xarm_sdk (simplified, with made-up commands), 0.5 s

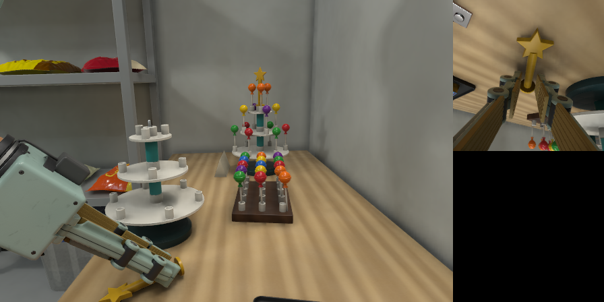R 514 -429 31, 37 -60 -71, 85 53 0, 26. Base. Camera 125 -542 296, 97 1 -23, 0 -100 -3
arm.set_servo_cartesian([513.7, -428.6, 31.5, -179.8, 44.4, 121.9])
arm.set_gripper_position(124)
base.move(0.0, 0.0, 0.0)

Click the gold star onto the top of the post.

arm.set_servo_cartesian([513.3, -429.0, 31.2, -180.3, 44.0, 121.6])
arm.set_gripper_position(0)
base.move(-0.1, 0.0, 0.0)
